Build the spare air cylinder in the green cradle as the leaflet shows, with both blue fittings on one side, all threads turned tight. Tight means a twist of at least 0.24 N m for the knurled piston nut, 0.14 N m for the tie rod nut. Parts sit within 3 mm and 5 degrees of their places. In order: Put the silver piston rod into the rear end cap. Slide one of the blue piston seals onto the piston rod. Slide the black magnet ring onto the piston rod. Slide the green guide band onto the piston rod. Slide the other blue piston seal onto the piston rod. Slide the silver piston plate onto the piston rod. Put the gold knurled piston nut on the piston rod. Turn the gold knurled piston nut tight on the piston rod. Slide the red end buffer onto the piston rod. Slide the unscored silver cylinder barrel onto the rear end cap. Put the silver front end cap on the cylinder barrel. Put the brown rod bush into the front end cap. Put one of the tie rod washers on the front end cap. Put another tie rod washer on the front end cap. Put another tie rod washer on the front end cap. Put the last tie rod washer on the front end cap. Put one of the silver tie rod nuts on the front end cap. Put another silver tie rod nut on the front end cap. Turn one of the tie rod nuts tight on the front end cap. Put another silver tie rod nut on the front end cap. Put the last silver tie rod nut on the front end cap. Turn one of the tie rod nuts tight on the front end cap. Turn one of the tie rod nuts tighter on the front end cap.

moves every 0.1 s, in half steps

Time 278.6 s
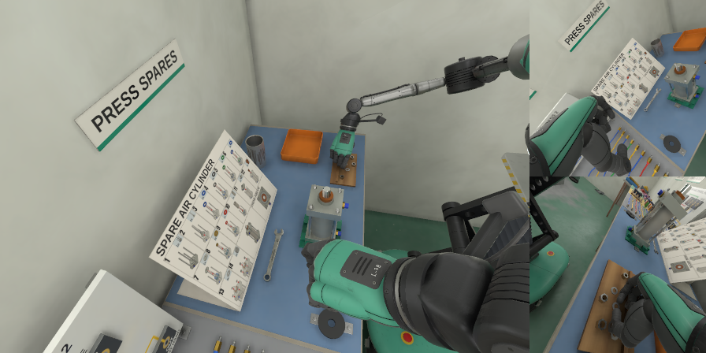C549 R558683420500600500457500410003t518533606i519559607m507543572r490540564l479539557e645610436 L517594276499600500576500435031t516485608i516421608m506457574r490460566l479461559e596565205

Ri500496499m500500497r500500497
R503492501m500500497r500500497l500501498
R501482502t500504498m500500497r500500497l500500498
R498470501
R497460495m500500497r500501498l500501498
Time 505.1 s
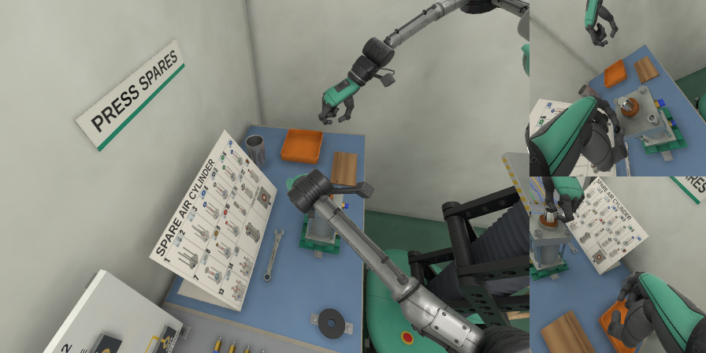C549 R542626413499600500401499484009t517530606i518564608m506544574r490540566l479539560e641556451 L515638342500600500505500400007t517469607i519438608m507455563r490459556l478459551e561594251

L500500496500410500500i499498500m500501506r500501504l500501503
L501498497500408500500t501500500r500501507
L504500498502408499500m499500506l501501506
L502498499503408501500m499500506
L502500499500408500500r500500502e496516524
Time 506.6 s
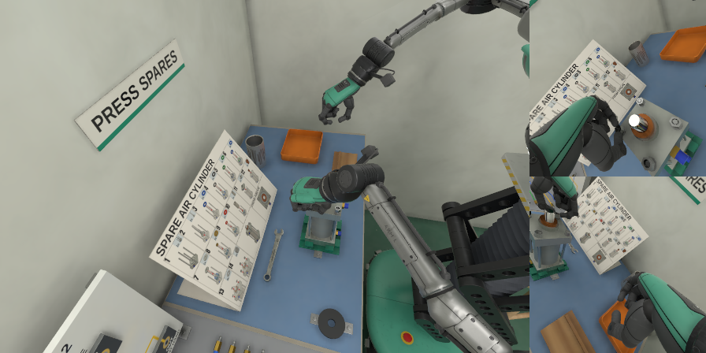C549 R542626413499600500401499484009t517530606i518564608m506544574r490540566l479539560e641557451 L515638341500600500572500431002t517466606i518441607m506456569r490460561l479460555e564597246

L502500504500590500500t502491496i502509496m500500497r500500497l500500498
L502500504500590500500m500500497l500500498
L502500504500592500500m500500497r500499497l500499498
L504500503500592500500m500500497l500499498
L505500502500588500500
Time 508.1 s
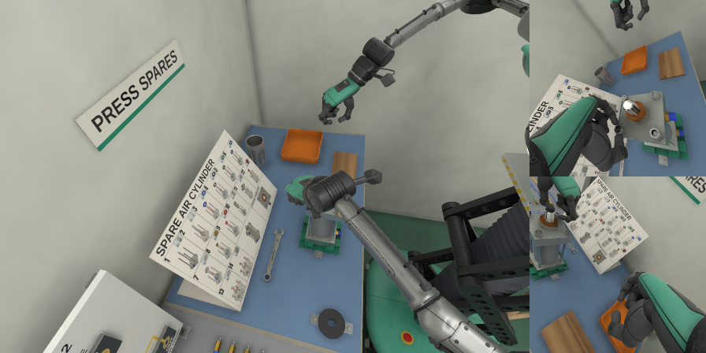C549 R542626413499600500401499484009t517530606i518564608m506544574r490540566l479539560e641557451 L515638341500600500538500408008t517470606i519437608m506457567r490460560l478460554e563592245

L501500497500408500500i499499500m500500506r500501504l501501505
L502498499500408500500i499500500m500500505r500500502
L502498499500408500500m500500504r500500502l501501504
L499500498500412500500t500495500i500505500m500500503r500499504
L499500498500420500500r500500503
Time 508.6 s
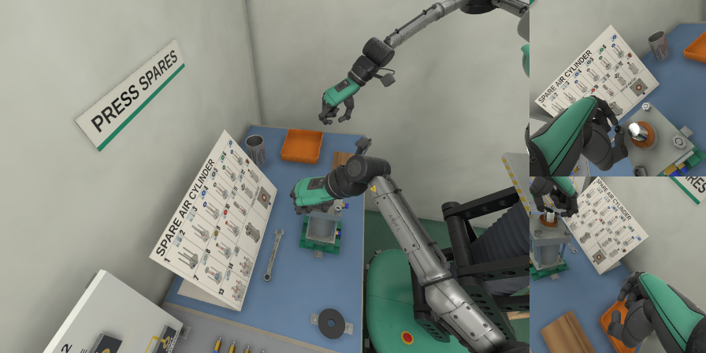C549 R542626413499600500401499484009t517530606i518564608m506544574r490540566l479539560e641557451 L516638341500600501594500466004t517467606i518439608m506457574r490460565l479461559e564597248

L502498499498440501500i501505500l500500501
L502500499498472501500t500501499i500501499
L500502500497502499500t501498498i501503498m500500499r500500499l500500499
L499502498499524498500t501494496i501506496m500500497r500500497l501500497
L498500501500548500500t501492496i501508496
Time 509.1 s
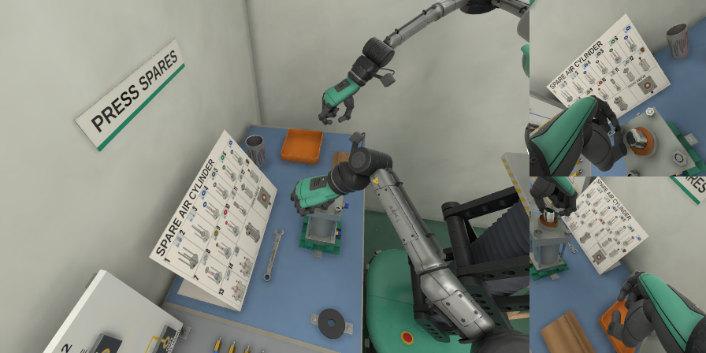C549 R542626413499600500401499484009t517530606i518564608m506544574r490540566l479539560e641557451 L516638341500600501596500472002t517466605i518441607m506457572r490460564l479461558e563599252

L498500501500572500500i501508496m500500497r500500497l501500497e504474455
L499498503500586500500t501492497m500500497r500500497
L499498503500592500500i502509496m500500497r500500497l500500498
L501500502500592500500t501492497m500500497r500500497l500500498
L501500502500590500500
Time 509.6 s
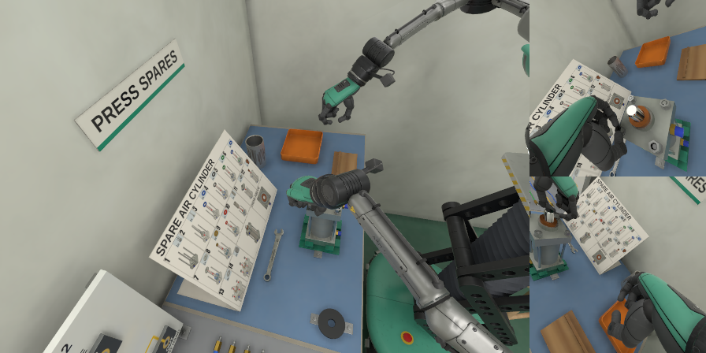C549 R542626413499600500401499484009t517530606i518564608m506544574r490540566l479539560e641556451 L515638341500600500545500411001t518465606i519441608m506457568r490460560l479461554e563592243

L502500504500592500500m500500497r500499497l500499498
L504500503500592500500
L504500503500588500500t500492496m500500497l500499498
L504500503500582500500
L504498500501560502500t500496498i500505498m500500499
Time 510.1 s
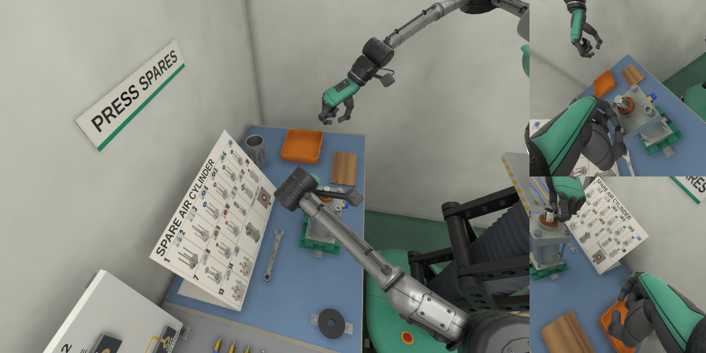C549 R542626413499600500401499484009t517530606i518564608m506544574r490540566l479539560e641556451 L515638342500600500468500405001t518465606i519442608m506457564r491459557l479460552e559591255

L504498500501526502500t501500500i500501500m500500501l500500501
L502500499t500501500i500499500
Lt500502500i500498500
Lt500502500i500497500m500500501
L500500500500500500500t500503500i500497500
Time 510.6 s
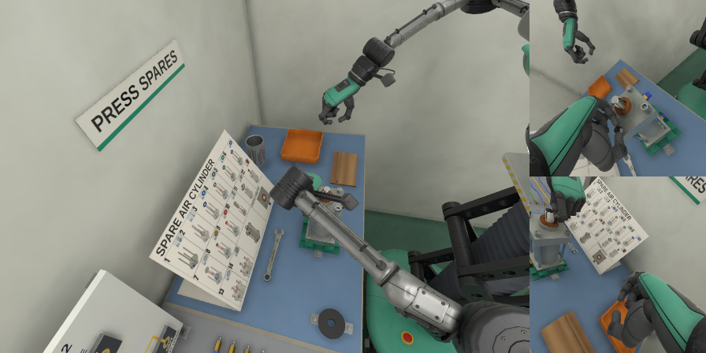C549 R542626413499600500401499484009t517530606i518564608m506544574r490540566l479539560e641556451 L516638342500600500462500407005t518468606i519439608m506457565r491459557l478460553e558591258

Li500497500m500500501r500500501
L498498501500492500500t500501500m500500504r500501502l501501503
L498500501500476500500i499499499m500500506r500499505l500501504
L499502498498454501500m500500506r500500504l500501502
L499502498498428501500i499500500m500500504l500500502
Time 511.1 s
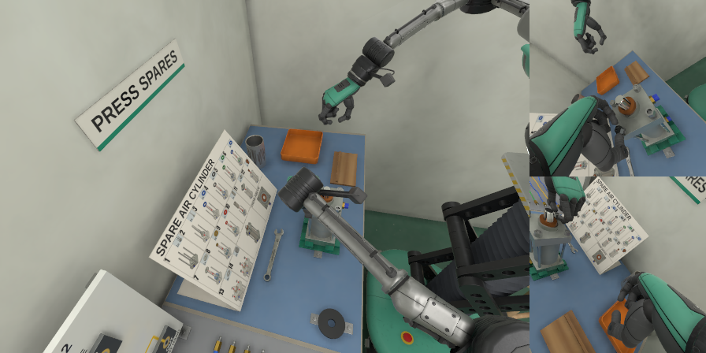C549 R542626413499600500401499484009t517530606i518564608m506544574r490540566l479539560e641556451 L515639342500600499487499401007t518469606i518437607m506457572r491459562l478461556e559592254

L501500497500414500500m500500503r499500502e518494442
L501498497502410499500l500500502
L501498497502408499500r500500502
L501500497502408499500r500500502l500500502
L501500497500408500500r500500502
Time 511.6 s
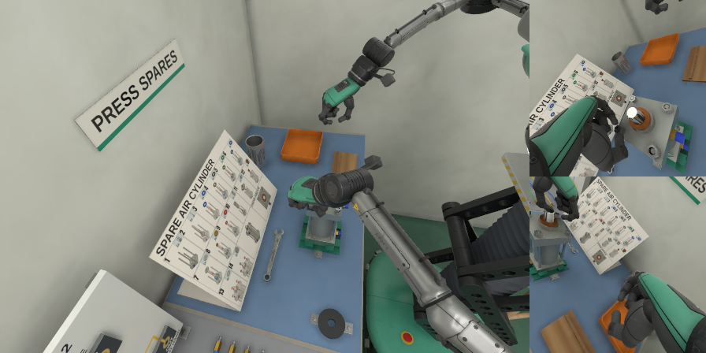C549 R542626413499600500401499484009t517530606i518564608m506544574r490540566l479539560e641557451 L516639341501600500566499425007t518469606i518436608m506457574r490459565l478461559e563592243

L499500498500408500500r500500502
L500500500500412500500t500495501i501505500l501500501
L502500499498418501500
L502498499498440501500t500501500i501505500
L500500500498472501500t501500499i500501499
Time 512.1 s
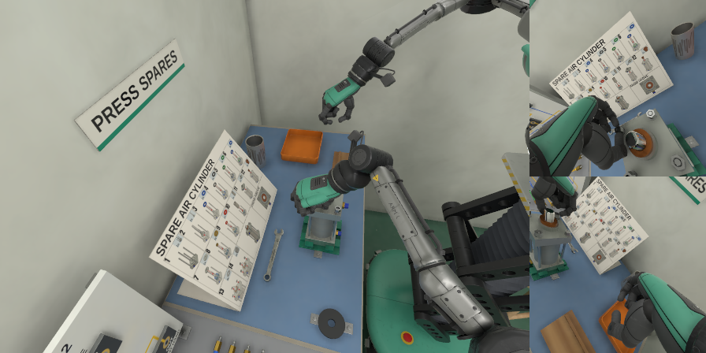C549 R542626413499600500401499484009t517530606i518564608m506544574r490540566l479539560e641557451 L516638341500600501599501483004t517468607i519441609m506457574r490460566l479461560e562597252

L497502499497502499500t501496497i500503497m500500498r500500498l500500499
L500502500499524498500t501492496i501506496m500500497r500500497l500500497
L499500498499548498500m500500497l501500497e504482467
L497500499500572500500t501493496i501506497m500500497r500500497
L496500502500586500500t501493497m500500497r500500497l501499498
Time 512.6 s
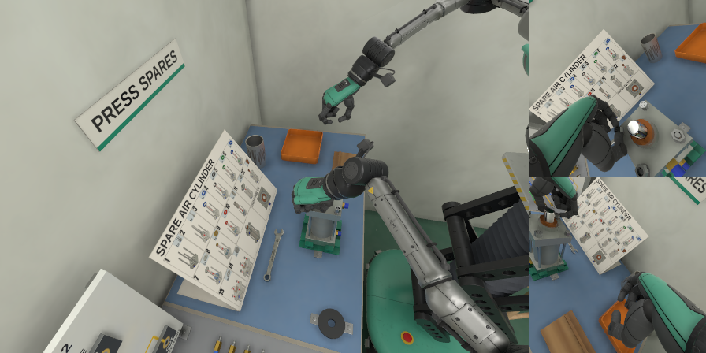C549 R542626413499600500401499484009t517530606i518564608m506544574r490540566l479539560e641556451 L516638341500600500583500445002t518466606i518442607m507457570r490460562l479461557e563595247

L498500501500592500500m500500497l500500498
L499500503500592500500t501491497i502508497m500500497r500500497l500500498
L499500503502592499500t501491496m500500497l500500498
L499500503502592499500m500500497r500499497l500499498
L499500503502592499500
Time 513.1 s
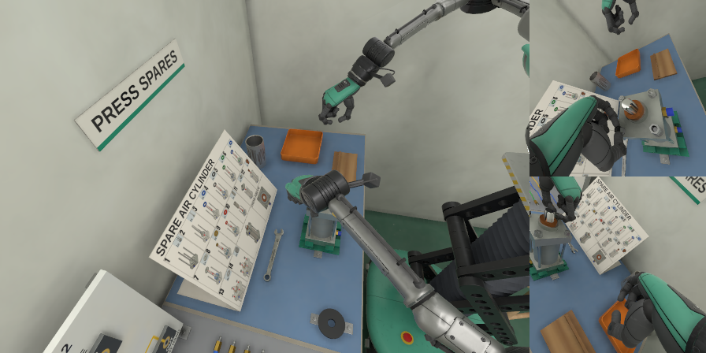C549 R542626413499600500401499484009t517530606i518564608m506544574r490540566l479539560e641556451 L515638342500600499512499401001t517466606i520442607m507457565r490459558l479460553e562591246

L501500502500588500500i500508496m500499498r500499498l500499498
L502498504500580500500
L501498502502560499500t501496498i500504498
L501498502502528499500t499500500i501500500m500501501r500500501l500500501
L500500500499498498500t499501500i501499500
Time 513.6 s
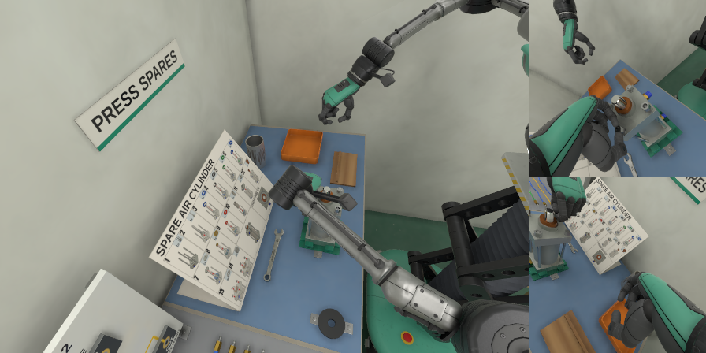C549 R542626413499600500401499484009t517530606i518564608m506544574r490540566l479539560e641556451 L516638342500600501462501407002t517467607i519442608m507456564r490459558l478459552e558590258

L500500500497474499500t500502500i501498500
L499500498498452501500t500503500i501498500e510496457
L499500498500428500500i500497500
L500500496500414500500t500502500i500497500m500500501r500500501l500501501
L503500496500410500500t500500499i499498500m500500505r500501504l501501504
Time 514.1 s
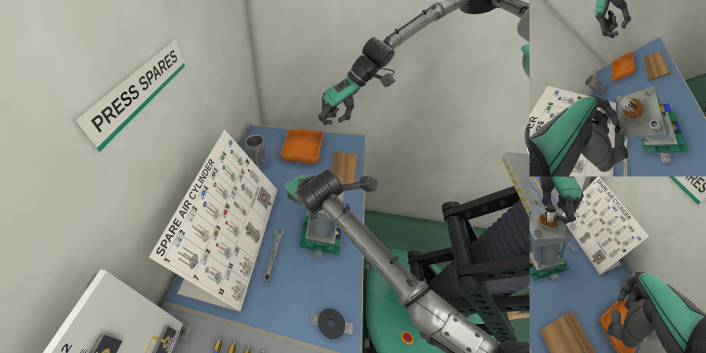C549 R542626413499600500401499484009t517530606i518564608m506544574r490540566l479539560e641556451 L515639341500600499521499402008t517470606i520438608m507457565r491459559l478460553e561590247

L501498497503408501500t500499500m500500506r500501504
L502498499503408501500i498499500m500500506r500501504l500501504
L502500499500408500500m500499504r499500503l500501503
L499500498500408500500m500499503l500500502
L499500498500410500500t500495500i500505500r500500502l500500502
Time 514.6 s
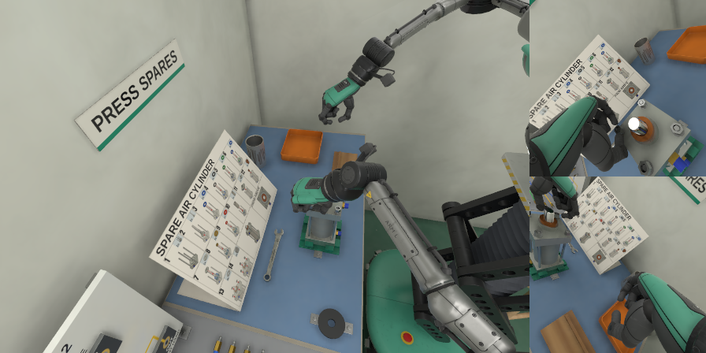C549 R542626413499600500401499484009t517530606i518564608m506544574r490540566l479539560e641556451 L516638341500600501587500451007t517469607i518437608m507456573r490460564l478461559e563593245

L502500499500418500500r500500502e488516548
L502500499498440501500t500499500
L500500500497472499500t501500499i500501499
L498500501497502499500t502496497i501504497m500500499r500500498l501500498
L497500499497524499500t502492496i502507496m500500497r500500497
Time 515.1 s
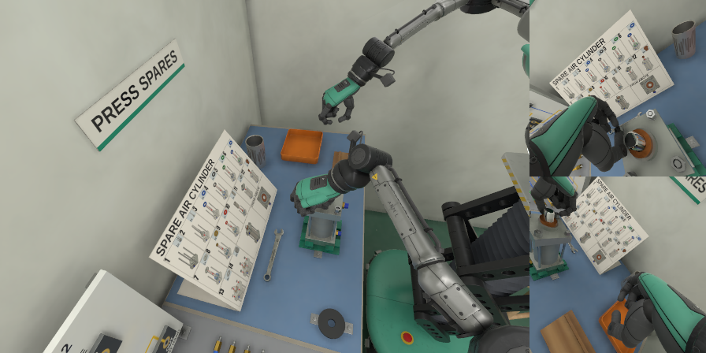C549 R542626413499600500401499484009t517530606i518564608m506544574r490540566l479539560e641556451 L516638341500600500598500479003t517467606i518441607m507456573r490460565l479461559e561595252

L497500499499548498500t501495498i501503499r500500497l501499497
L498500501500572500500t500497499i500502500m500500497r500500497
L499500503500586500500i500502499m500500497r500500497l501500497
L498500501500592500500t500496498i500503498m500500497r500500497l500500498
L496500502502592499500t500495498i500504498m500500497r500500497l500500498
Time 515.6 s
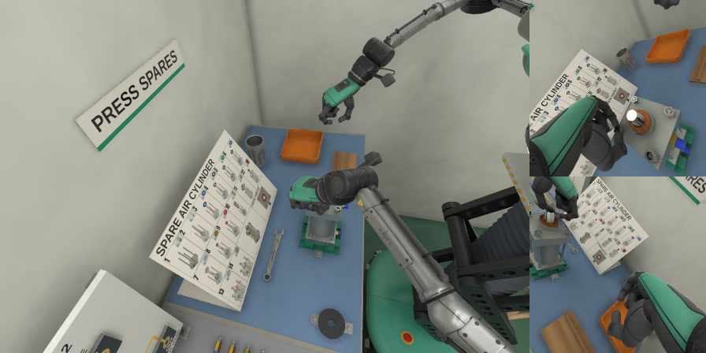C549 R542626413499600500401499484009t517530606i518564608m506544574r490540566l479539560e641556451 L516639341500600499559499419002t518466606i518441607m507456568r490460560l479460555e563591244

L496500502502592499500i501505498m500500497r500499497l500500498
L499498503500592500500t500494497i501506497m500500497l500499498
L499498503500592500500t500493496m500500497r500499498l500499498
L500498504501588497500i501507496r500499498l500499498
L502498504501580497500t500491496i502509496m500499498
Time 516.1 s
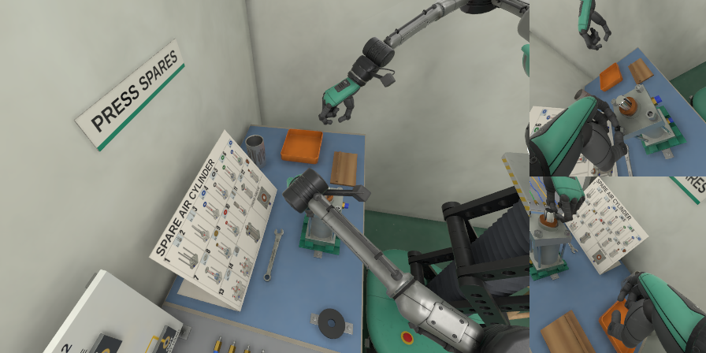C549 R542626413499600500401499484009t517530606i518564608m506544574r490540566l479539560e641556451 L515639342500600500480500402002t518466606i518442607m507456564r490459557l478459552e559590251

L501498502502560499500t500495498i501504498m500499500
Lt499500500i500500499m500500501r500501501l500500501
L500498500499498498500t500501500i499499500e497492499
L500500500499476498500t500502500i500498500r500500501
L499500498500452500500t500503500i500497500
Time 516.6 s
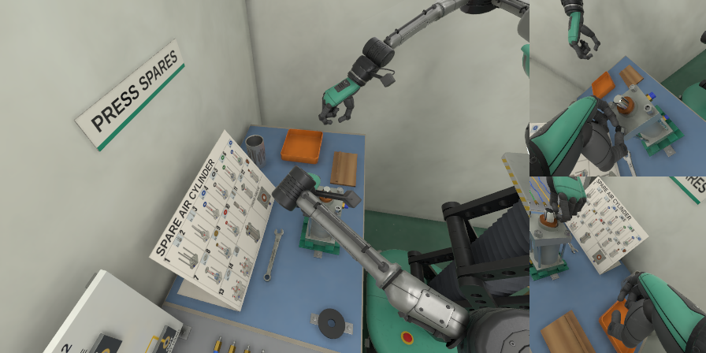C549 R542626413499600500401499484009t517530606i518564608m506544574r490540566l479539560e641557451 L515638342500600500474500403004t518467606i518440607m507456564r490459558l478459552e557589256

L501502497498428501500
L501500497500414500500i500498500m500500501r500500501l500501501
L501498497502410499500i499498500m500501505r500501504l501501504
L503500496502408499500m500500506l500500503
L502500499500408500500t499500500m500500506l500500503
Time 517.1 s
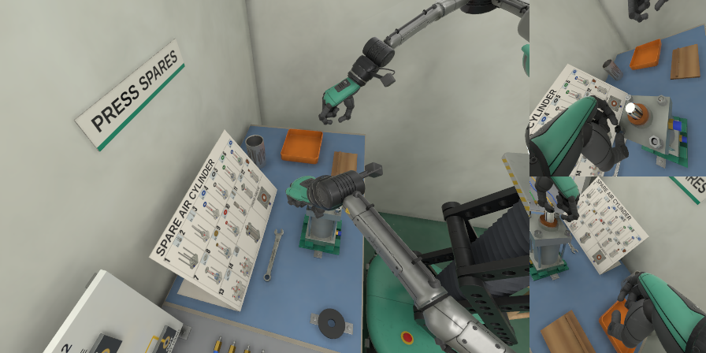C549 R542626413499600500401499484009t517530606i518564608m506544574r490540566l479539560e641556451 L515639341500600500553500415008t518469606i518437607m507456570r490460561l478460556e562588243

L502500499500408500500m500500505r500500502
L500498500500408500500r500500502l500500502
L499498498500412500500t500495500i500504500m499500502r500500504l501501503e490516538
L501500497498418501500
L501500497498440501500t500497500i500504500
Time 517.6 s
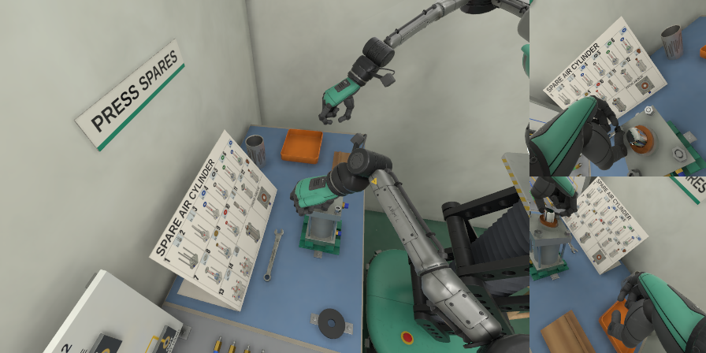C549 R542626413499600500401499484009t517530606i518564608m506544574r490540566l479539560e641556451 L516638341500600501597500477003t517467606i518439608m506457574r490460566l479461559e561593250

L500500500498470501500t500502500i500505500m500500501
Lt501499499i501502499m501500500
Lt501495497i501505497m500500497r500500497l500500498
L499500498t501491496i501506496l501500497
Lt501493497i501505497m500500497r500500497
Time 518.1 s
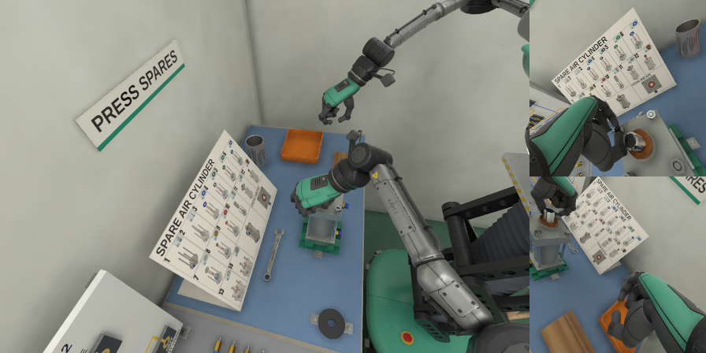C549 R542626413499600500401499484009t517530606i518564608m506544574r490540566l479539560e641557451 L516638341500600500599500485002t517467606i518442607m506457571r491460563l479461557e560594253

L498500501500502500500i501505498m500500497r500500497l501499497
L498500501500518500500m500500497
L498500501499538498500t501493497m500500497r500500497l500500498
L496500502499562498500i501506497m500500497r499500497l500500498
L496500502500580500500t501492496i501507496m500500497l500500498e507476456
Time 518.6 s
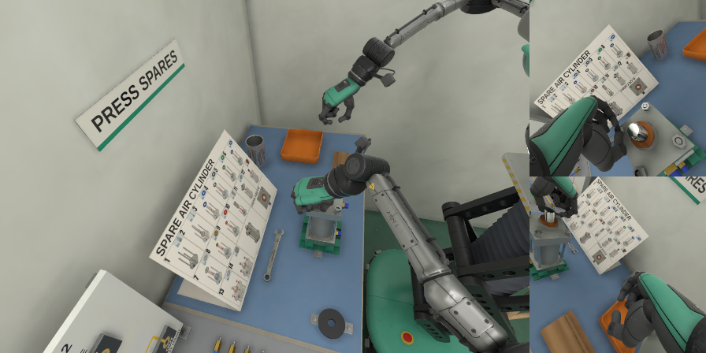C549 R542626413499600500401499484009t517530606i518564608m506544574r490540566l479539560e641557451 L516638341500600499587499451002t517466606i518442607m506456566r490460559l479460554e561592248

L498500501500588500500t501491496i501508496m500500497r500499498l500499498
L499500503502592499500l500499498
L499500503502592499500t501490496m500499498r500499499
L499500503502592499500r499499499l500499499
L500500504500592500500
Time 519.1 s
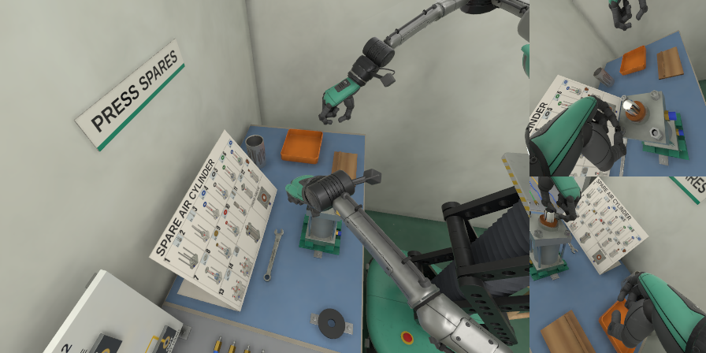C549 R542626413499600500401499484009t517530606i518564608m506544574r490540566l479539560e641557451 L515638341500600499521499402002t517466606i518442607m506456563r490459557l478459551e561587244

L502500504500590500500
L502500504502584499500r500498499
L502500504501574497500t501493497i501507497r500499499
L503500501500544500500t501498499i501502499r500501500
L503500501500512500500t500501500i500499500
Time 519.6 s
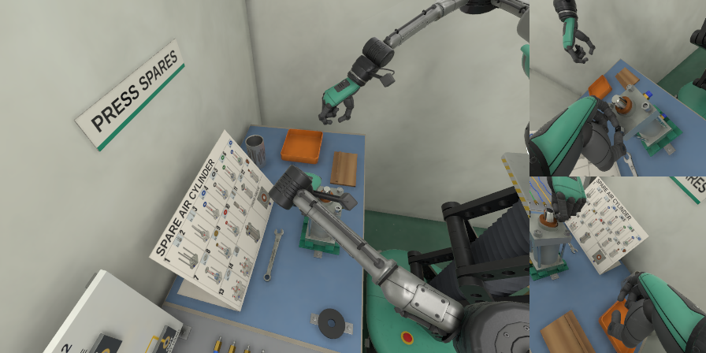C549 R542626413499600500401499484009t517530606i518564608m506544574r490540566l479539560e641557451 L515638342500600500462500407002t517466606i519442608m506455563r490459556l478458551e557588257

L502500499499486498500t500502500i500498500
L502500499499464498500t500502500i499498500e507496470
L499500498500438500500t500503501i499497500
L498500496500418500500t500502500
L501500497500412500500i500498500m500501503r500500502l500501501
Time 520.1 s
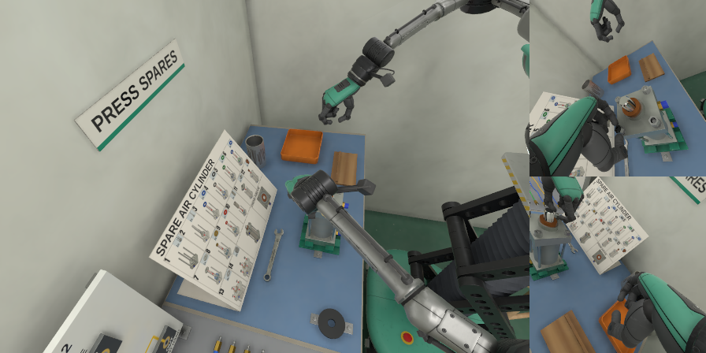C549 R542626413499600500401499484009t517530606i518564608m506544574r490540566l479539560e641556451 L515639341500600499513499401008t517470607i518438608m506456563r490459557l478458551e560588248

L501498497500410500500t501500499m500500506r500500504l500500503
L501500497500408500500i500499500m500501507r500501503l500501503
L502500499500408500500m500500506r500501506l501503504
L502498499501408502500m500500505l501502504
L499498498501408502500t500497500i500503500m500500504r500500505l501501505e492516533
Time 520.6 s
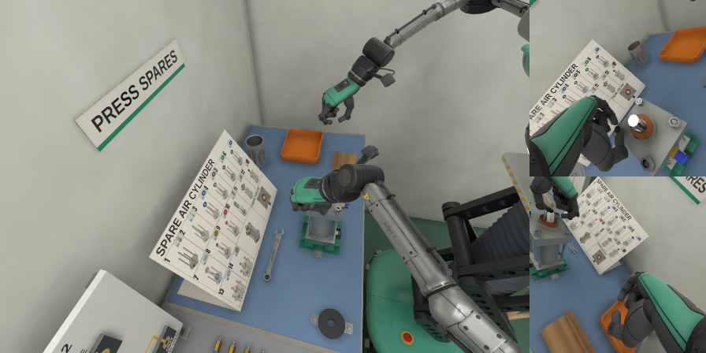C549 R542626413499600500401499484009t517530606i518564608m506544574r490540566l479539560e641556451 L516638341500600500583500444008t517469606i518437608m506457573r490460564l479461557e561589244

L499500498500414500500t500495500i500505500
L501500497498426501500
L502500499497456499500t500501500
L498500501497488499500t501499499i500502499m500500499l500500499
L497502499497514499500t501495497i501505497m500500497r500500497l500500498
